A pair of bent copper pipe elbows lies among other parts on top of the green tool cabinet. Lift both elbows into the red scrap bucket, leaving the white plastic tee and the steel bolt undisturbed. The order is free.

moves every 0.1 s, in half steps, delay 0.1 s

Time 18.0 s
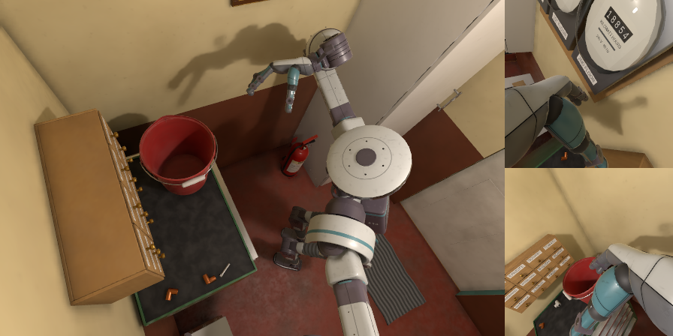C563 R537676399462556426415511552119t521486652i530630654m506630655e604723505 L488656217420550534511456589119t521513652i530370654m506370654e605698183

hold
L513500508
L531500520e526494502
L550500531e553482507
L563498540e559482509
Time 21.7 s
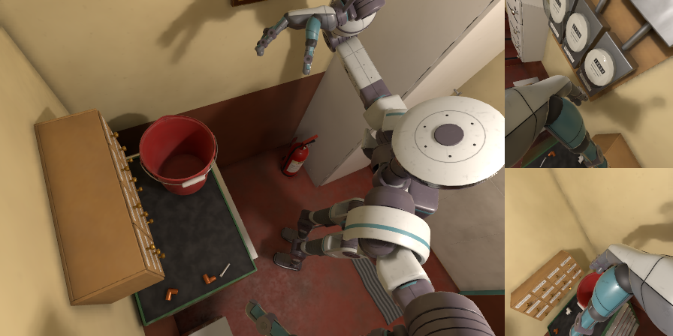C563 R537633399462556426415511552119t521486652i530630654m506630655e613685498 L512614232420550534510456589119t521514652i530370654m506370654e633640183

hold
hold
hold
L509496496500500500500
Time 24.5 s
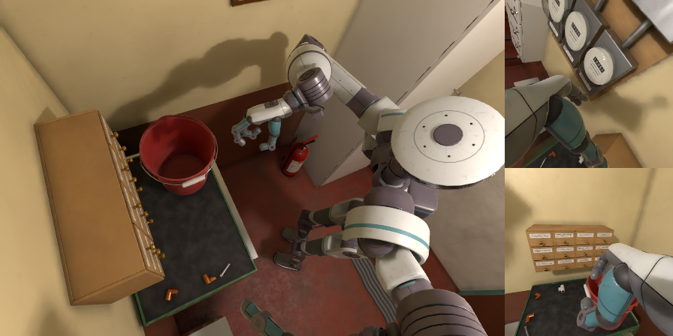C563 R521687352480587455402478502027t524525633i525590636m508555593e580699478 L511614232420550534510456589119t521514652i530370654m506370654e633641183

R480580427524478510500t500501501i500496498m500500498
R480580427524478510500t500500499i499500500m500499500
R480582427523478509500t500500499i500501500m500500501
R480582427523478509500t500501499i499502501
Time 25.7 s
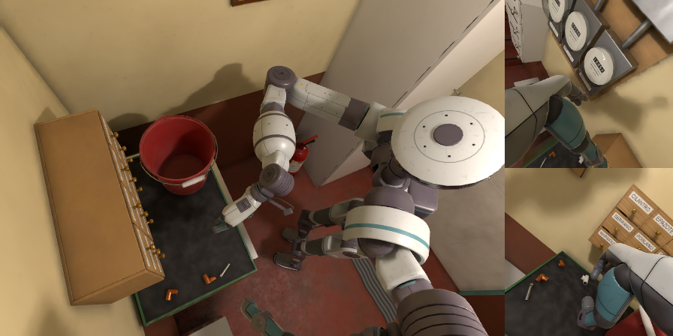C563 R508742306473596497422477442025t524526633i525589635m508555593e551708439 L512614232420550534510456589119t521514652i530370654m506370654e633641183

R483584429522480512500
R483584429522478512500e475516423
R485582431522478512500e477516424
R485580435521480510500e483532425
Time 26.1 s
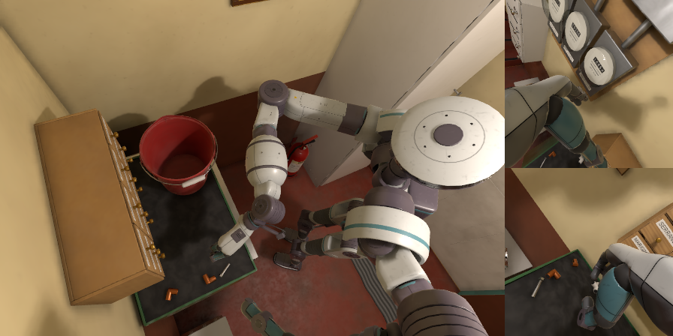C563 R505760291465593510434483426025t524526633i525589635m508555593e545710422 L512614232420550534510456589119t521514652i530370654m506370654e633641183

R486574440518482509500e492556431
R489570445518484509500e498562436
R489562452516484509500e502566443
R490554456513486508500e502550450
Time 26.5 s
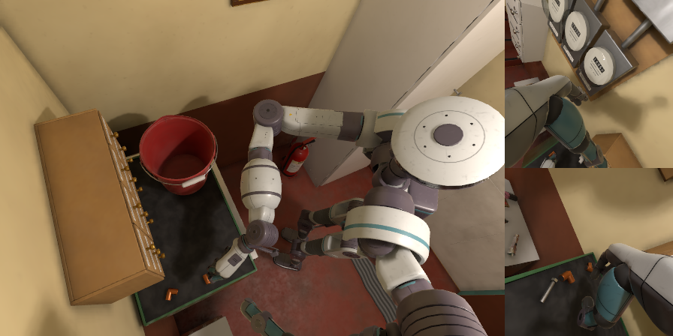C563 R502775279458589518446491417025t524526633i525589635m508555593e544722407 L512614232420550534510456589119t521514652i530370654m506370654e633641183

R494544466511490505500e499526460
R494528477508494504500
R498514489
R499504498
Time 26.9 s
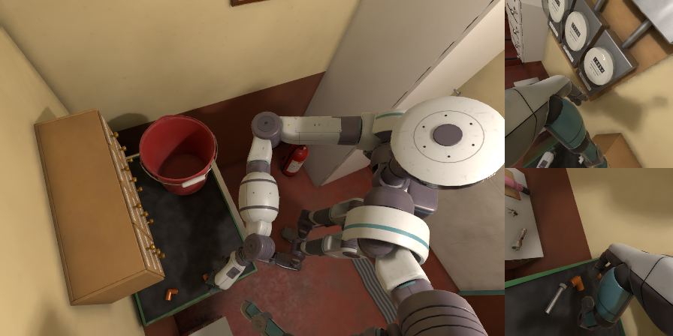C563 R500782274454586521450495413025t524526633i525589635m508555593e543726400 L512614232420550534511456589119t521514652i530370654m506370654e633641183

hold
R498500501500498500500
hold
hold
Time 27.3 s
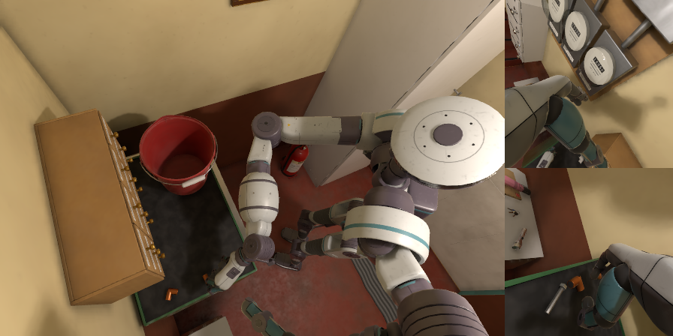C563 R500782274454586521451495413025t524526633i525589635m508555593e543725401 L512614232420550534511456589119t521514652i530370654m506370654e633641183

R494510494e509530496
R486520490e515554490
R478528486e510544483
R469528482e505522479
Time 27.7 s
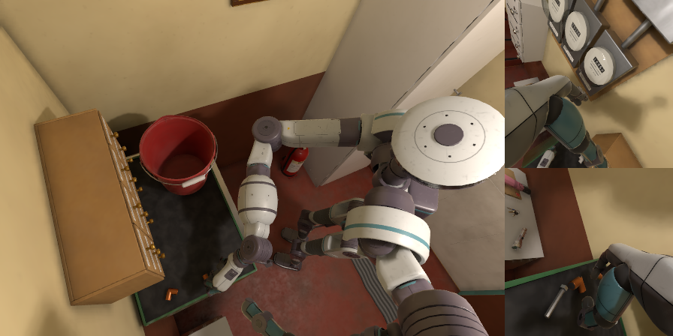C563 R497786272454587521451495413025t524526633i525589635m508555593e545733398 L512614232420550534511456589119t521514652i530370654m506370654e632641183

R466528482
R471528486
R484528491
R493528497t500502500i500498500
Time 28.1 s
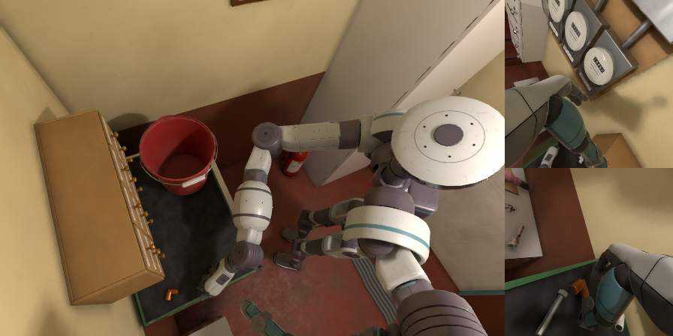C563 R491792269454586521451495413025t524526633i525589635m508555593e546735394 L512614232420550534511456589119t521514652i530370654m506370654e633641183

R498526501t500505500i500495500
R501520502
R500512500t500504500i500495500
Ri500495500
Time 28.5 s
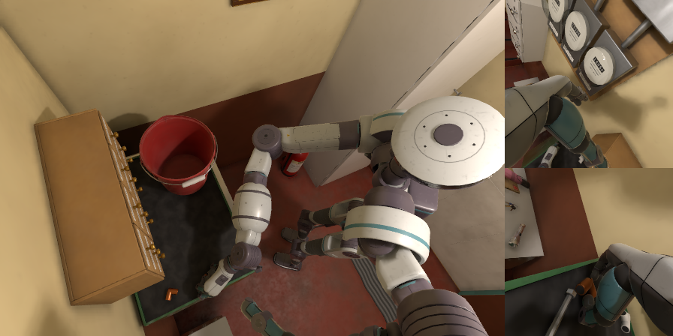C563 R491796269454586521451495413018t524531633i525584635m508555593e547737394 L512614232420550534511456589119t521514652i530370654m506370654e633641183

R500502500t500502500i500495500
Rt500502500i501495500
Rt500503500i500495500
Rt500503500i500495500
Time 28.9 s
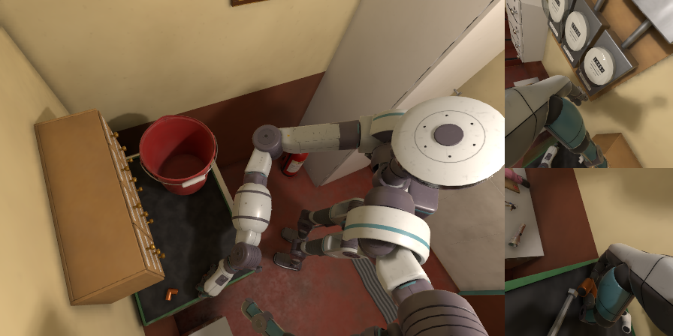C563 R491796269454586521451495413012t524534633i526578635m508555593e547737394 L512614232420550534511456589119t521514652i530370654m506370654e633641183

R498498501t501500500i500499500
R496484505t501501499i501498499m500500498
R493464512t501504498i501496497m500499496e495486513
R489446529500502500500t500505498i501495498
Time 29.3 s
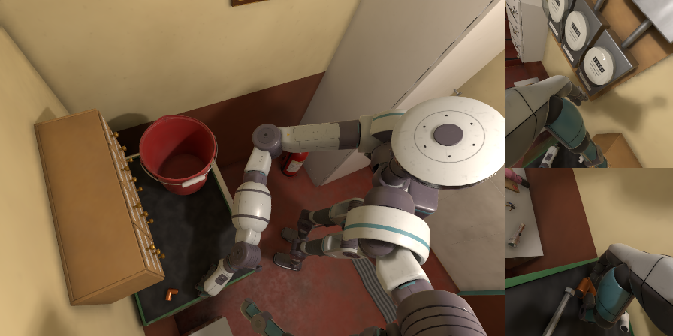C563 R490792270454586521451494413009t525536633i527575634m508554591e546736396 L511614232420550534511456589119t521514652i530370654m506370654e633641183

R483438550501506497500t500505499i500496499m500500496
R475428567499506498500t499499502i499501502m500501503
R474426573501506497500t500501502i500499502e497458560
R474424576502508499500t499504501i500497501m500500504
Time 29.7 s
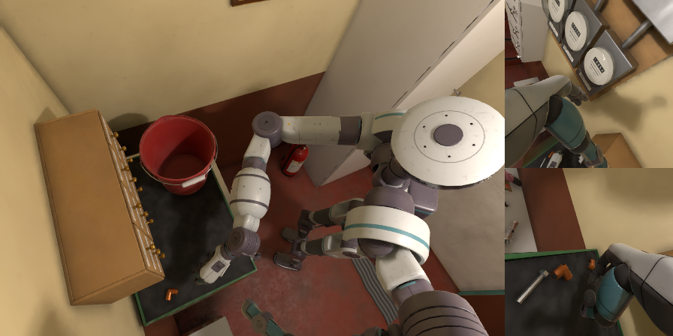C563 R486778283455587522448495415005t524538633i527573635m508554592e545727407 L512614232420550534511456589119t521514652i530370654m506370654e633641183

R474424573502508499500t500506500i501495500e496430558
R474426573501508497500t500506500i501495500e490384557
R474422573499510498500t500504500i500495500e496374555
R477422573499510498500t500504500i500496500
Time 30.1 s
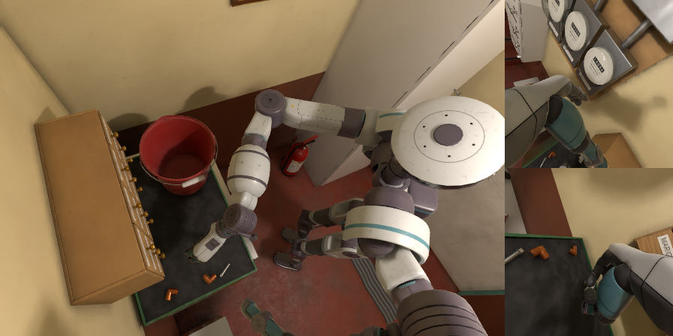C563 R481761300457587525442495418000t524545634i528567636m508554593e544706420 L511614232420550534511456589119t521514652i530370654m506370654e633641183

R475422574502508499500t500504500i500498500
R474424576502508499500t500504500
R474424576502510499500t500501500
R475428577499510498500t500502499i500497499m500500499
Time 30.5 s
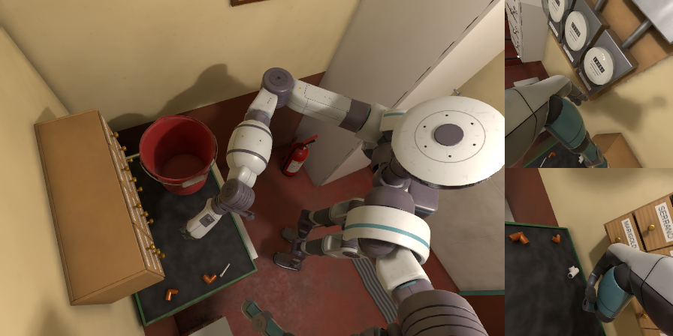C563 R476744316459587528437495422000t524548634i528566636m508554593e548694432 L512614232420550534511456589119t521514652i530370654m506370654e633641183

R475430577499508498500t500502498m500500496
R474434583502508499500
R473438586502510499500m500500496e525470548
R471444589502510499500m500500497e527478551 L500500500
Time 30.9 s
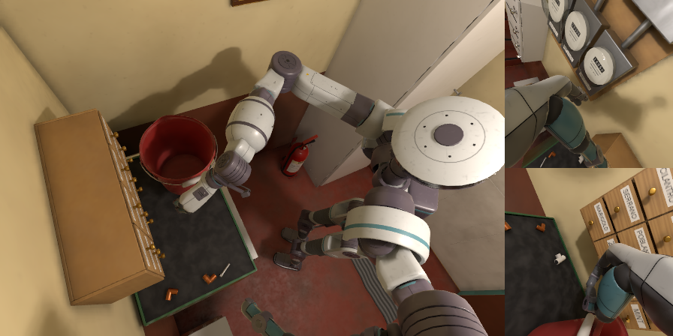C563 R471730334462587530432496427000t524548633i528565636m509554589e553686443 L512614232420549534511456589119t521514652i530370654m506370654e633641183

R471452592502508499500m500500497
R471458597500508500500i500498499
R471466599500508500500
R472474598502506499500
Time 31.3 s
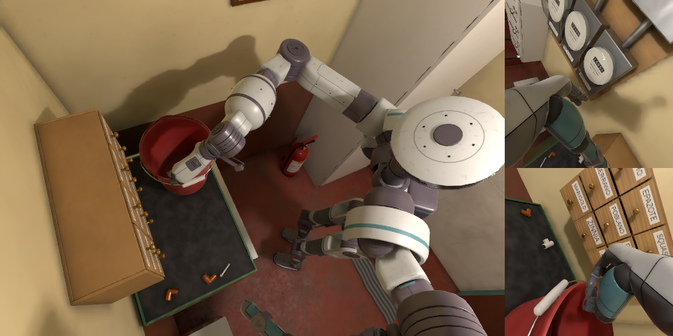C563 R465720355464587532428496431000t524548633i528565636m509554586e560683455 L512614232420550534511456589119t521514652i530370654m506370654e633641183

R472478594502506499500
R473482586500506500500t500501499i500499499
R477488573500506500500
R483492560
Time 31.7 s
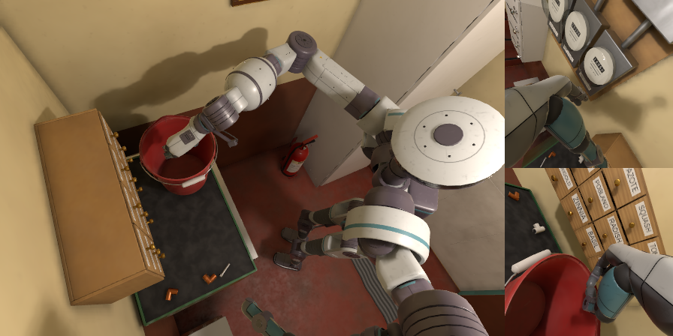C563 R459716374466588534425496434000t524548633i528565635m509554586e567682463 L512614232420550534511456589119t521514652i530370654m506370654e633641183

R487492545500502500500
R492496527500502500500
R498498508
hold
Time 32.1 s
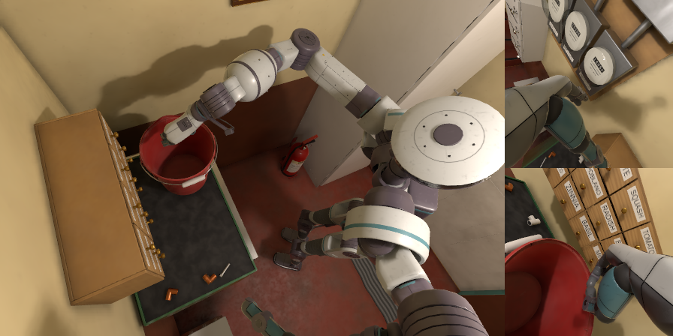C563 R458715381466588534424496435000t524548633i528565635m509554586e569682466 L512614232420550534511456589119t521514652i530370654m506370654e633641183

hold
hold
hold
R507504478t501500500i500501500
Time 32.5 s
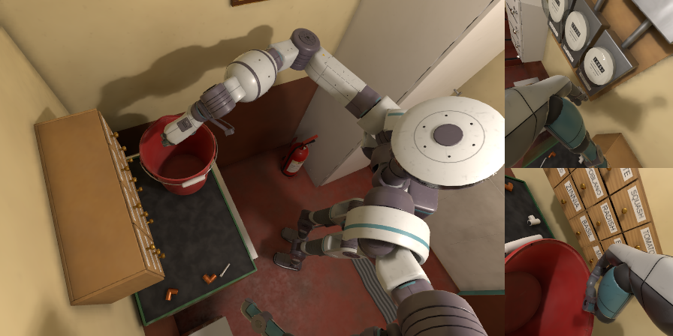C563 R458715380466588534424496435000t524548633i528565635m509554586e569682466 L512614232420550534511456589119t521514652i530370654m506370654e633641183

R517508454t500491502i499511501m500500503
R527512429502498499500t500483501i498517500
R533516413t500482500i498518500m500500503
R536522403t500488499i498515499m500500505
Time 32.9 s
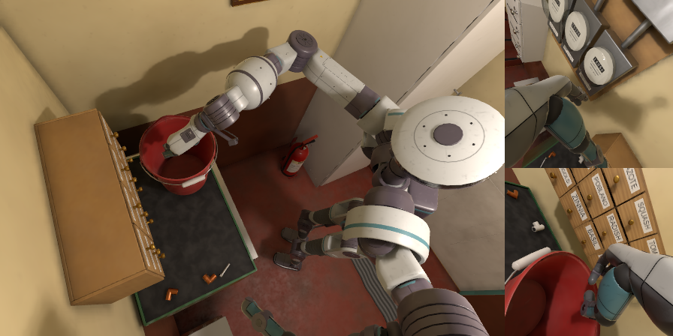C563 R463718367466587535425497434015t524533634i526581636m509554589e564681460 L512614232420550534511456589119t521514652i530370654m506370654e633641183

R538528402502498499500t500494499
R536532403i499504500
R534536404501496502500t500499500
R534542407
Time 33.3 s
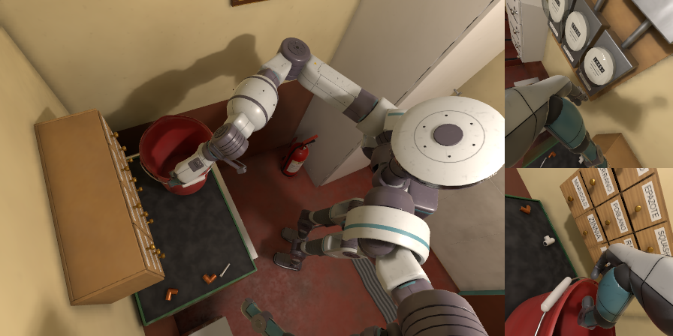C563 R470725345465587535426498433025t524527633i525590635m509554593e557682449 L512614232420550534510456589119t521514652i530370654m506370654e633641183

R534546407500496500500
R532550408500496500500
R532554411501496502500e469530436
R530558412501496502500e472536437
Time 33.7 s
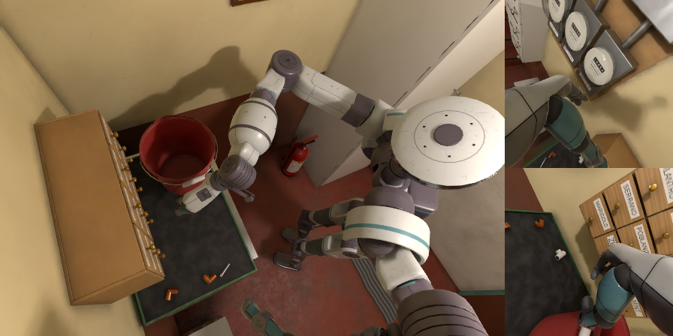C563 R477736326464587535428498431025t524527633i525590635m509554593e549687436 L512614232420550534510456589119t521514652i530370654m506370654e633641183

R529558415498496501500
R531562417498496501500
R529564418499494503500
R527566419
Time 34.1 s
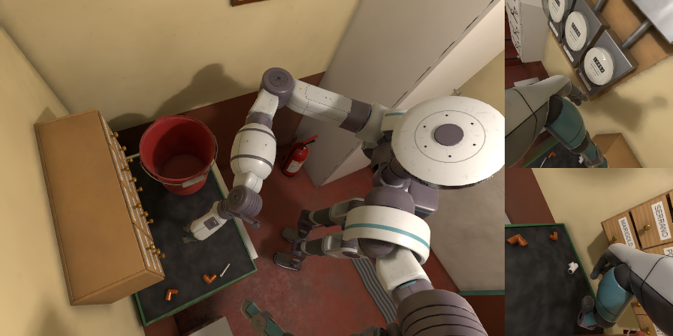C563 R483749307462586533430497429025t524527633i525590635m509554593e544695421 L512614232420550534510456589119t521514652i530370654m506370654e633641183

R527568419499496503500
R528568421499494503500e486554432
R528568423499494503500e494588437
R527566426e498586436
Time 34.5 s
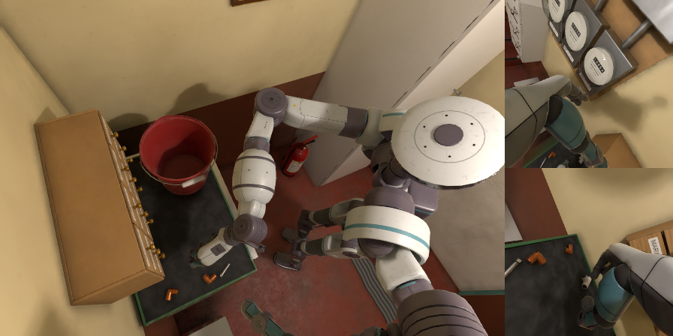C563 R489764290460586532432496426025t524527633i525590635m509554593e541708407 L512614232420550534510456589119t521514652i530370654m506370654e632641183

R525560430499496503500e501562437
R523552438e507570447
R522546447499496503500e510572454
R517534457e509544463
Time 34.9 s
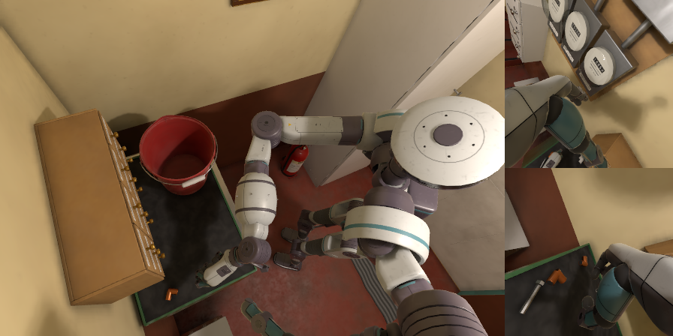C563 R494776275458585531434495425025t524527633i525590635m509554593e542723394 L512614232420550534510456589119t521514652i530370654m506370654e633641183

R510526469
R506514484
R502506496
hold
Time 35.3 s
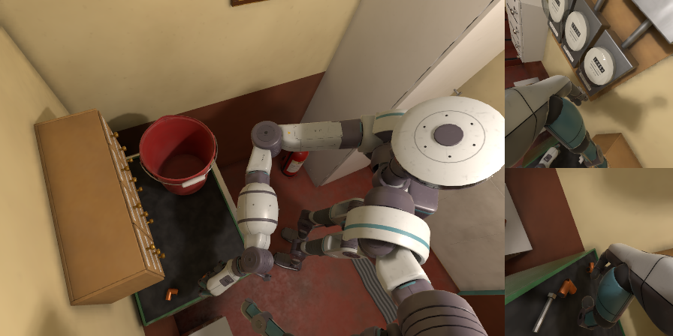C563 R495779271457585531434495425025t524527633i525590635m509554593e543725390 L512614232420550534511456589119t521514652i530370654m506370654e633641183

hold
R490512500t500502500i500498500
R478528500t500501500i500499500e504518499
R476544500t500503499i500497499m500500498e514554500
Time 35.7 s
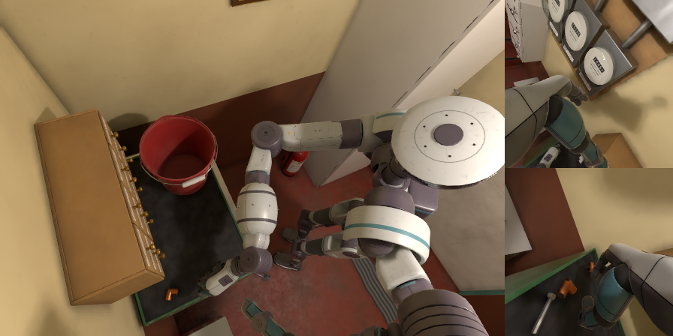C563 R493782271457585531435494425023t524528633i525589635m509554593e543727390 L512614232420550534511456589119t521514652i530370654m506370654e633641183

R479552502t500501500i500498500m500501500e519566499
R488552501t500499500i500499500m500500501e514548500
R493544500t500501500i500498500m500500499e509526499
R500536500t500501500i500499500m500499500e507518500
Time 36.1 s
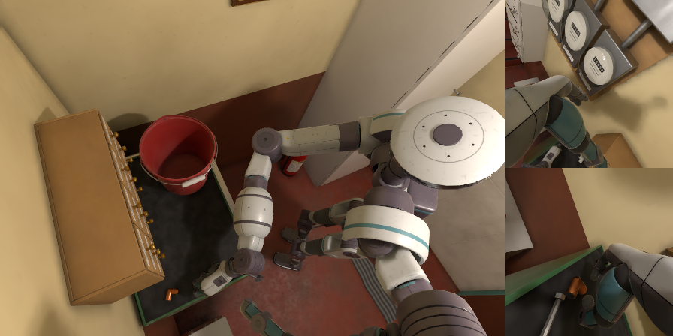C563 R490793271458585531434495425021t524529633i525587635m509554593e546737389 L511614232420550534511456589119t521514652i530370654m506370654e633641183

R500526500t500504500i500496500
R500516500t500504500i501495500m500500501
R500510500t500504500i501495500
Ri500495500
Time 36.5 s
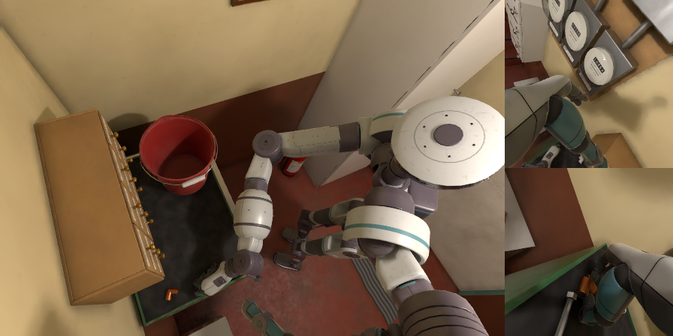C563 R490796271457585531435494425014t524533633i526581635m509554593e547739389 L512614232420550534511456589119t521514652i530370654m506370654e633641183

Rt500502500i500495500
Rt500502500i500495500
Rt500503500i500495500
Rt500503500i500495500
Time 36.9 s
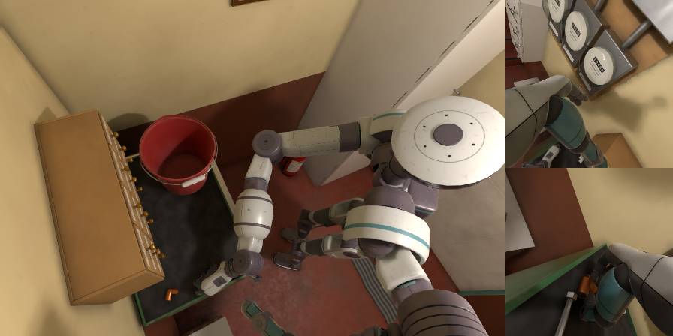C563 R490796271457585530435494425009t524536633i526577635m509554593e547739389 L512614232420550534511456589119t521514652i530370654m506370654e633641183

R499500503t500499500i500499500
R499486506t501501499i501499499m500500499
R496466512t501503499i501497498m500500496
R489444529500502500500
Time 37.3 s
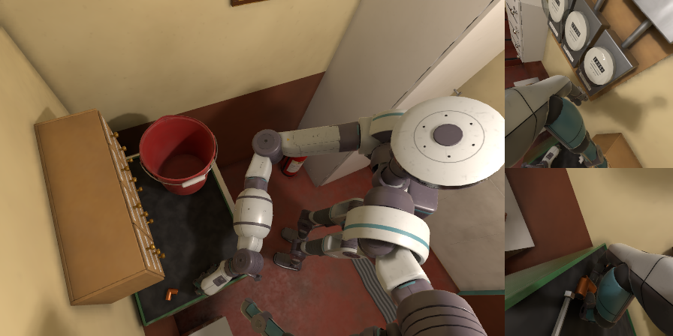C563 R489793272457585530435494425008t524536633i527575635m509554591e546737390 L511614232420550534511456589119t521514652i530370654m506370654e632641183

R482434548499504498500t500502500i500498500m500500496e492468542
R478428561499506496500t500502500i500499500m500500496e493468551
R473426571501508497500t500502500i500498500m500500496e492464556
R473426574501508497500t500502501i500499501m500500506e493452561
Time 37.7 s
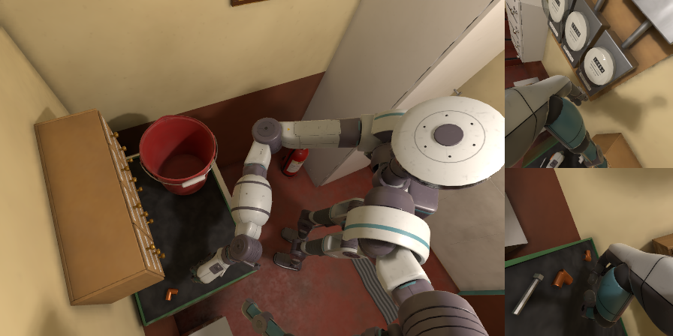C563 R485778285460586532432495427004t525539632i527573634m509554586e544729401 L512614232420550534511456589119t521514652i530370654m506370654e633641183

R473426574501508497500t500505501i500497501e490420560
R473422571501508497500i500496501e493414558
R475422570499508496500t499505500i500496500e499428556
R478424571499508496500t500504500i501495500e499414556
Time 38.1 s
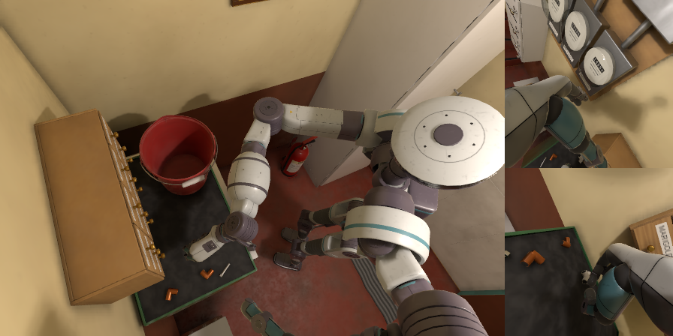C563 R480761301463587533428496431000t524544633i527569635m509554593e543714414 L512614232420550534511456589119t521514652i530370654m506370654e633641183

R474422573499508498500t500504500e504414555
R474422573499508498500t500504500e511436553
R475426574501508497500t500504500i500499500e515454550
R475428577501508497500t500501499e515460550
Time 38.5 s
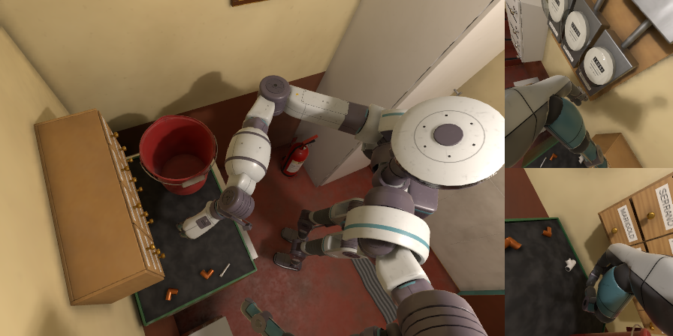C563 R475744317466587535424496435000t524548634i528566636m509554593e546699426 L512614232420550534511456589119t521514652i530370654m506370654e633641183

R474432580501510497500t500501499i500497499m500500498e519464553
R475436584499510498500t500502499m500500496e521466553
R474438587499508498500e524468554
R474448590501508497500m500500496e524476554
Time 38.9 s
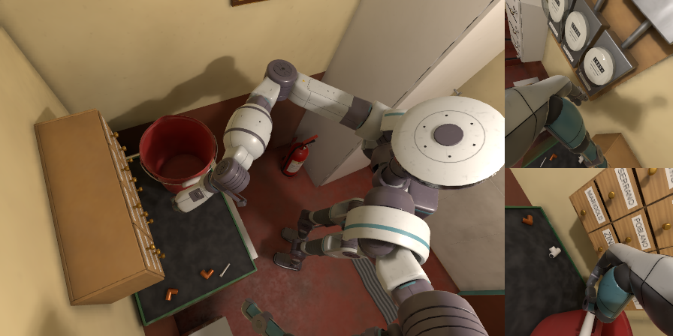C563 R470730335470588536420497440000t524548634i528565636m509554590e550692439 L512614232420550534511456589119t521514652i530370654m506370654e633641183

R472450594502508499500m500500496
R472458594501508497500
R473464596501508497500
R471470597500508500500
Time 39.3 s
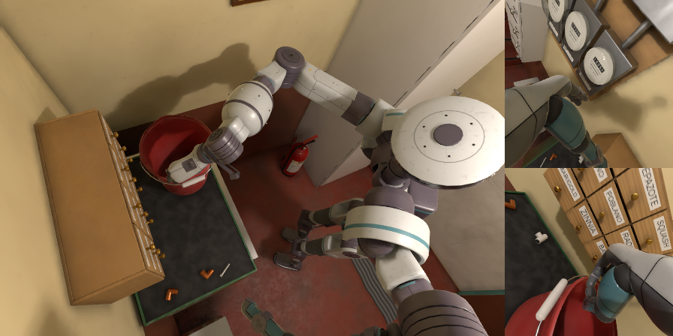C563 R464721356473589538416498445000t524548634i528565636m509554586e557687450 L512614232420550534511456589119t521514652i530370654m506370654e633641183

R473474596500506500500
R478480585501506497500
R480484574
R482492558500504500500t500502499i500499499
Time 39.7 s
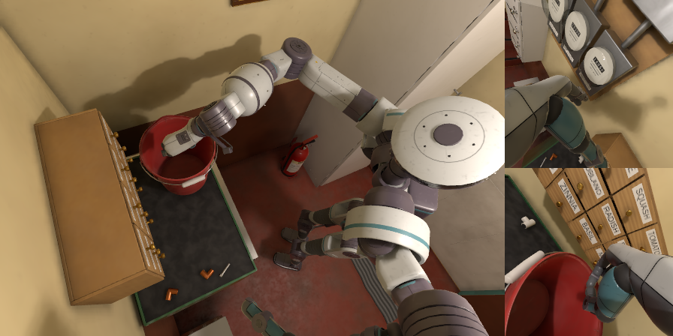C563 R459716375476589539414499449000t524548634i528565636m509554586e563685459 L512614232420550534511456589119t521514652i530370654m506370654e633641183

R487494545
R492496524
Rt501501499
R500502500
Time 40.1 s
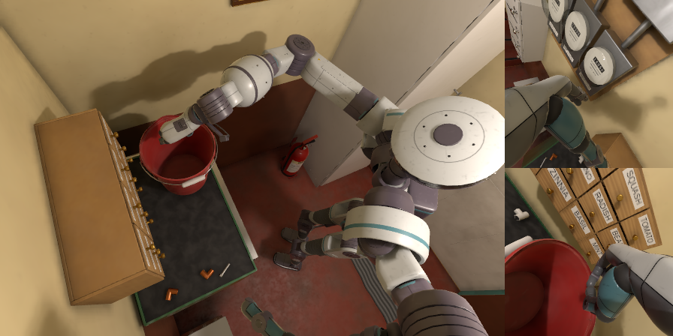C563 R457715381476589539414499450000t524548633i528565636m509554586e565685461 L512614232420550534511456589119t521514652i530370654m506370654e633641183

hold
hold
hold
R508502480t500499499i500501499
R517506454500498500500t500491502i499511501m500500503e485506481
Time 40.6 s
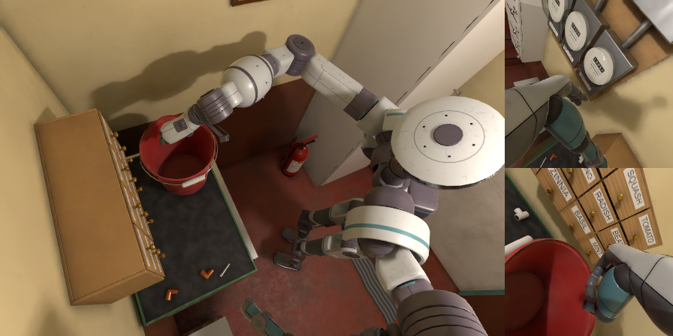C563 R458715381476589539414499450000t524548633i528565635m509554586e564685461 L512614232420550534511456589119t521514652i530370654m506370654e633641183

R525512430503494501500t500483501i498518500
R531518414503492501500t500483500i497520500m500500503
R534522407501492502500t500487500i498514499m500500505
R534528404500492500500i499507500
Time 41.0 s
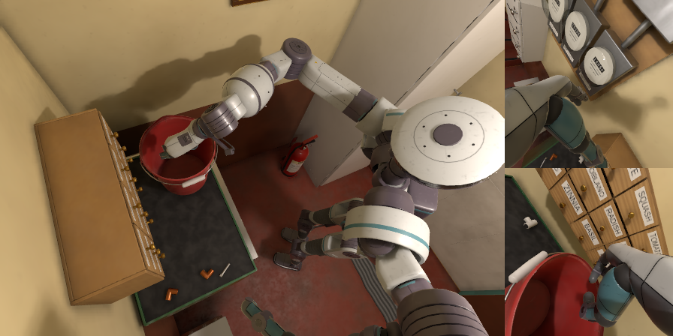C563 R463718365474588539416499446018t524531634i525585635m509554589e559686454 L512614232420550534511456589119t521514652i530370654m506370654e633641183

R534534407500490500500t500497500
R534536407501490502500
R532542408501490502500t500500499
R531544407500488500500e473526449
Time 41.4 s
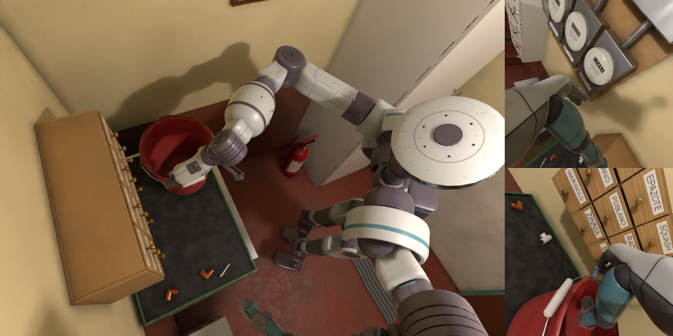C563 R470726345470588538420499440025t524527634i525589635m509554593e553689444 L512614232420550534510456589119t521514652i530370654m506370654e633641183

R529548411500488500500e475532449
R528552413499490503500
R528558416499490503500
R527560419499488503500
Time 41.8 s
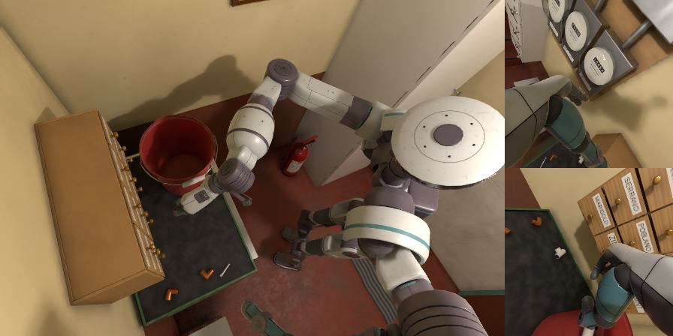C563 R476737325466587536425498434025t524527633i525589635m509554593e548695432 L512614232420550534510456589119t521514652i530370654m506370654e633641183

R526562420499488503500
R526564420499488503500
R525568423499488503500e487546448
R526568424499488503500e490548449
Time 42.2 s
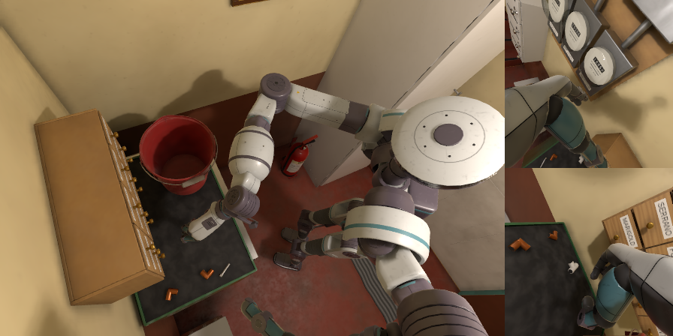C563 R482751307462586533431497428025t524527633i525589635m509554593e544703420 L512614232420550534510456589119t521514652i530370654m506370654e633641183

R525570426499488503500e491546448
R525568426499488503500
R524568428499488503500
R523560434498488504500
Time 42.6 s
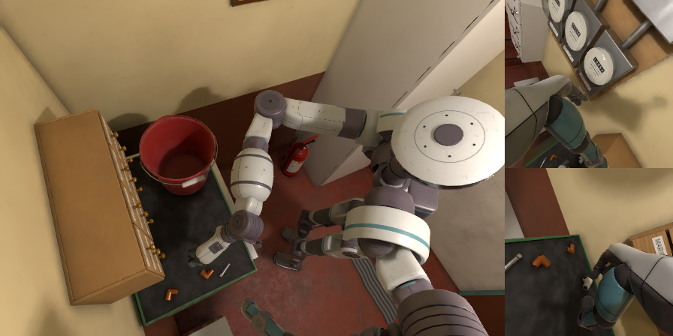C563 R487766291458586530437496422025t524527633i525589635m509554593e542712408 L512614232420550534510456589119t521514652i530370654m506370654e633641183

R521552442498490501500
R516544453498492501500e505554465
R514534459498494501500e511572473
R511528471498496501500e508554480
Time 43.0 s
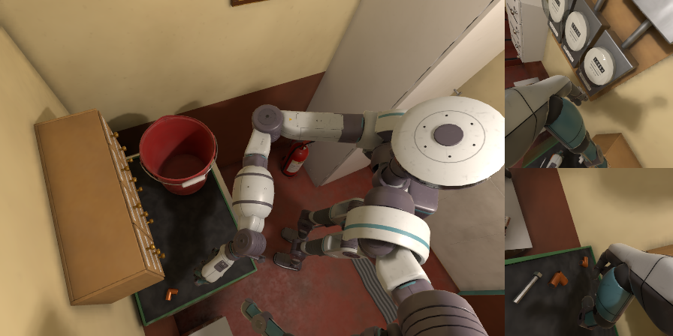C563 R491777278455585526443495418025t524527633i525589635m509554593e543723400 L512614232420550534510456589119t521514652i530370654m506370654e633641183

R504514485e504520488
hold
hold
hold
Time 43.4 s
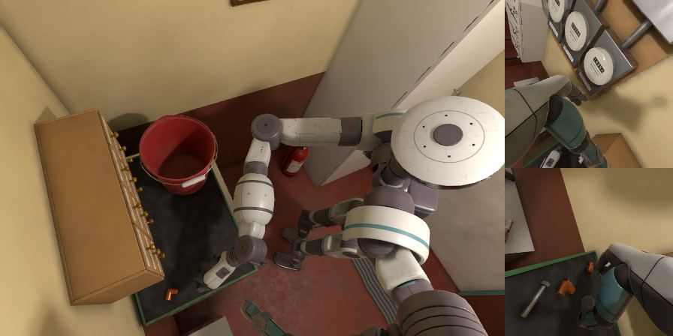C563 R491779275454585525444494417025t524527633i525589635m509554593e543726398 L512614232420550534511456589119t521514652i530370654m506370654e633641183

R492514498500498500500t500502500i500498500
R481528496t500501500i500499500
R479544497t500503499i500497499m500500499
R483550497t500501500i500499500m499500500
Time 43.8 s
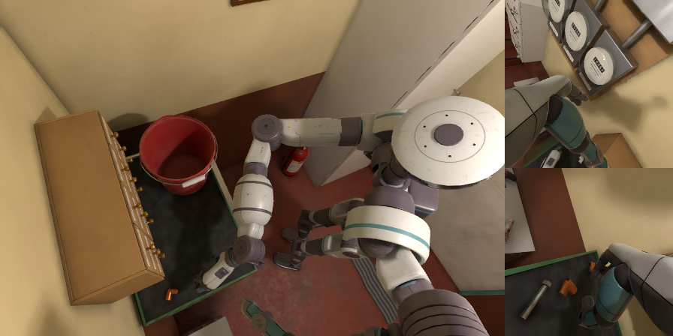C563 R489783275454585525444495417023t524528633i525588635m509554593e544728397 L512614232420550534511456589119t521514652i530370654m506370654e633641183

R490550500i500499500e508534494
R497544499t500503499i500497499m500500498e515548497
R498534501t500501500i500499500m501500500e513542498
R498524501t500503500i501496500
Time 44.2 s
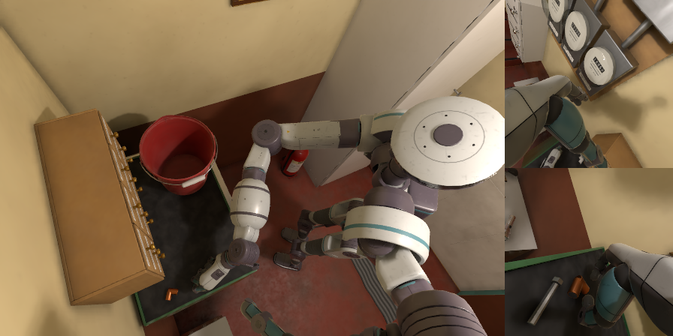C563 R487794275454585525445495417019t524530632i525585634m508554592e546736396 L512614232420550534511456589119t521514652i530370654m506370654e633641183

R500516500t500503501i501496501m500500501
R500508500t500504500i501496500
Ri500495500
Rt500503500i500495500
